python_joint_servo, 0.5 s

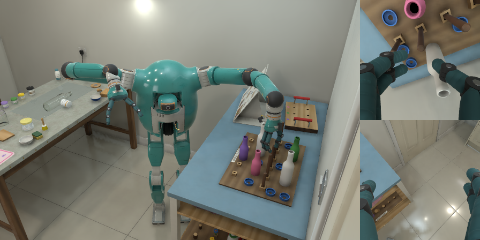R joints 115 88 -74 119 -95 60 -46, 532 -200 349, 72 27 -64, 35 -94 0, 126, tips 0 -75 146, 12 74 147, -12 74 147. L joints 110 67 -97 47 -72 86 122, 610 464 204, 11 6 -99, -50 87 0, 35, tips 0 26 145, 12 -25 146, -12 -26 146. Torso joints 465. Base. Camera 1723 -23 1037, -86 5 -51, 7 100 -1
right.servo_j([2.013, 1.543, -1.290, 2.077, -1.655, 1.042, -0.795])
right.gripper.move(0.126)
right.move_thumb(0.000, -0.075, 0.146)
right.move_index(0.012, 0.074, 0.147)
right.move_middle(-0.012, 0.074, 0.147)
left.servo_j([1.927, 1.175, -1.696, 0.827, -1.264, 1.508, 2.122])
left.gripper.move(0.035)
left.move_thumb(0.000, 0.026, 0.145)
left.move_index(0.012, -0.025, 0.146)
left.move_middle(-0.012, -0.026, 0.146)
torso.move(0.465)
base.move(0.000, 0.000, 0.000)

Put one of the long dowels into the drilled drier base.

right.servo_j([2.012, 1.544, -1.290, 2.076, -1.655, 1.041, -0.796])
left.servo_j([1.871, 1.204, -1.698, 0.909, -1.268, 1.443, 2.157])
left.gripper.move(0.034)
left.move_thumb(0.000, 0.027, 0.145)
left.move_index(0.012, -0.025, 0.147)
left.move_middle(-0.012, -0.025, 0.146)
